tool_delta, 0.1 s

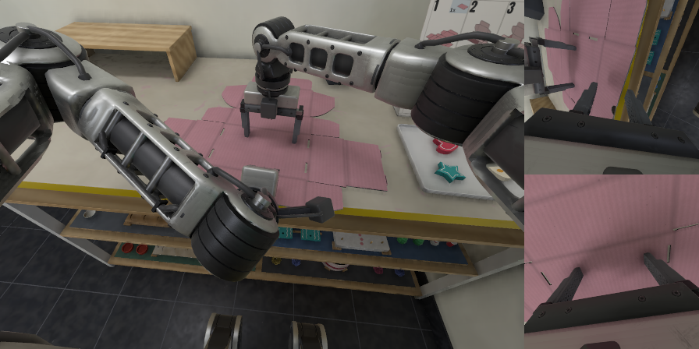R 21 343 420, 0 100 0, 98 0 -20, 110. L 6 329 228, 14 71 69, -15 71 -69, 50. Base. Head 5 50. Camera 357, 0 76 64, 100 0 0

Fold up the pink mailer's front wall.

R500500511500499500501 L499496507499500500500 B500500500 E501499
